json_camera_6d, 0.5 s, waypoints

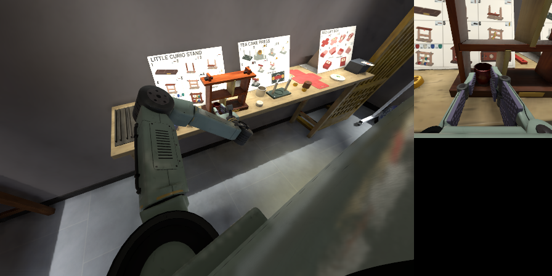R 67 -158 764, -33 -59 74, 94 -25 21, 30. Base. Camera 1328, 0 -65 -76
{"arm": {"position": [0.067, -0.158, 0.764], "rotation": [-0.061, -0.765, -0.641, 0.944, -0.254, 0.213], "gripper": 0.030}, "base": [0.000, 0.000, 0.000]}

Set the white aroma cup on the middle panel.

{"arm": {"position": [0.063, -0.166, 0.770], "rotation": [-0.060, -0.765, -0.641, 0.944, -0.253, 0.213], "gripper": 0.030}, "base": [0.000, 0.000, 0.000]}
